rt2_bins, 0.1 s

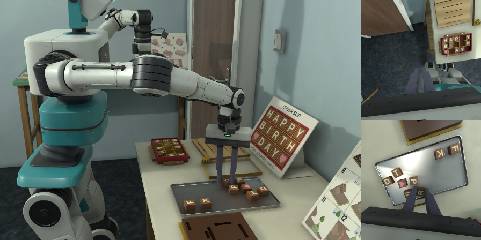R 527 -217 33, 0 0 -100, -96 28 0, 26. L 260 260 218, 0 0 -100, 16 -99 0, 14. Base. Camera 335 -1200 562, 5 94 -33, 100 -5 2

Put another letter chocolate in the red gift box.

0 128 128 134 128 128 128 208 128 128 128 128 128 128 228 128 128 128
